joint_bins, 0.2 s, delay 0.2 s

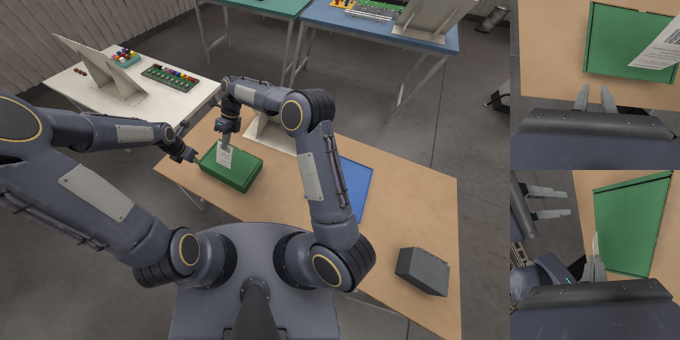R joints -30 65 1 55 7 84 -28, 471 124 219, -41 23 -88, 76 -44 -47, 0. L joints 13 21 2 117 -22 28 -23, 437 265 169, 23 -12 -97, -46 -89 1, 22. Torso joints 578. Base. Head 0 60. Camera 40 2 775, 50 0 -87, 0 -100 0

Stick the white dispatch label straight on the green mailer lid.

128 129 128 127 128 128 128 0 131 129 129 128 129 126 125 51 128 128 128 128 128 128
